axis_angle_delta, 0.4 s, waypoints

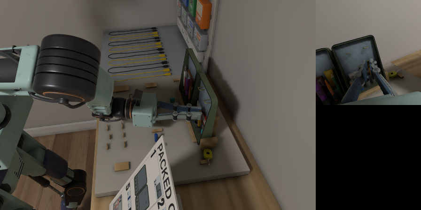R 614 -9 127, 97 -24 -3, -24 -97 -1, 9. Base. Camera 449 -481 618, 8 73 -68, 99 -15 -4

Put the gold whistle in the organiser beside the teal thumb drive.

position: 0.6 0.0 -0.6; rotation: -0.46 -0.17 0.87 0.3; gripper: 0.7
base: 0.0 0.0 0.0
